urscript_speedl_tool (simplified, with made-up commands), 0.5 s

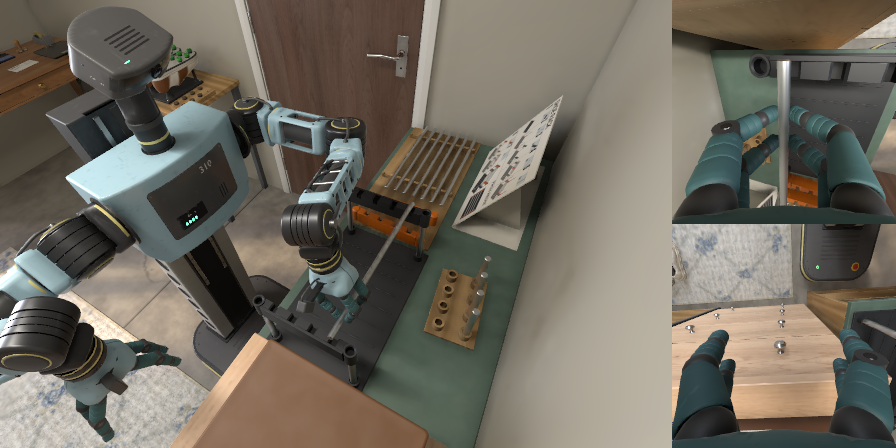R -376 580 167, 0 100 0, 55 0 83, 112, tips 19 -66 131, 19 66 131, -19 66 131, -19 -66 131. L -22 604 313, 22 97 -14, -84 26 48, 5, tips 19 10 130, 19 -11 131, -19 -11 131, -19 11 131. Base. Camera 835, -6 75 66, 100 7 0

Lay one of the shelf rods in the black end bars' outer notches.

right: speedl(in_tool([0.000, 0.000, 0.000, 0.00, 0.00, 0.00]), a=5)
right: rq_move(0)
right: set_thumb([0.000, 0.000, 0.000])
right: set_index([0.000, 0.000, 0.000])
right: set_middle([0.000, 0.000, 0.000])
right: set_ring([0.000, 0.000, 0.000])
left: speedl(in_tool([0.000, 0.010, 0.018, 0.00, 0.00, 0.00]), a=5)
left: rq_move(255)
left: set_thumb([0.000, 0.000, 0.000])
left: set_index([0.000, 0.000, 0.000])
left: set_middle([0.000, 0.000, 0.000])
left: set_ring([0.000, 0.000, 0.000])
set_base([0.000, 0.000, 0.000])
